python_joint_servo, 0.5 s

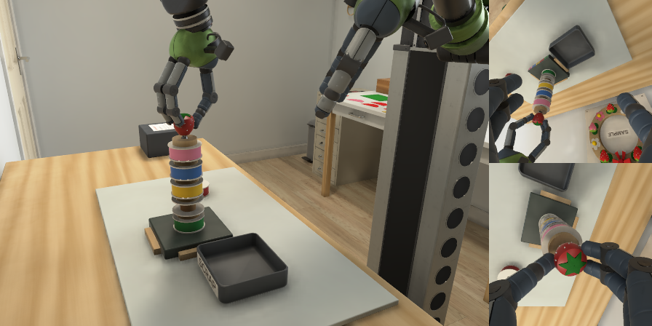R joints -32 52 33 4 -109 9, 629 129 233, 25 12 -96, 88 39 28, 26, tips 0 -23 145, 12 20 145, -12 20 146. L joints 25 -3 123 3 -74 -147, 501 352 298, 33 -29 -90, 66 75 0, 103, tips 0 61 146, 12 -59 147, -12 -59 147. Torso joints 835. Base. Camera 808 759 388, -39 -85 -34, -91 42 0
right.servo_j([-0.563, 0.903, 0.582, 0.070, -1.897, 0.150])
right.gripper.move(0.026)
right.move_thumb(0.000, -0.023, 0.145)
right.move_index(0.012, 0.020, 0.145)
right.move_middle(-0.012, 0.020, 0.146)
left.servo_j([0.443, -0.056, 2.152, 0.057, -1.286, -2.566])
left.gripper.move(0.103)
left.move_thumb(0.000, 0.061, 0.146)
left.move_index(0.012, -0.059, 0.147)
left.move_middle(-0.012, -0.059, 0.147)
torso.move(0.835)
base.move(0.000, 0.000, 0.000)

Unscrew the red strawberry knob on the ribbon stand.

right.servo_j([-0.575, 0.900, 0.593, -0.375, -1.680, -1.125])
right.gripper.move(0.011)
right.move_thumb(0.000, -0.010, 0.141)
right.move_index(0.012, 0.014, 0.144)
right.move_middle(-0.012, 0.012, 0.143)
left.servo_j([0.445, -0.056, 2.151, 0.059, -1.286, -2.568])
left.gripper.move(0.104)
left.move_thumb(0.000, 0.061, 0.145)
left.move_index(0.012, -0.060, 0.146)
left.move_middle(-0.012, -0.060, 0.146)
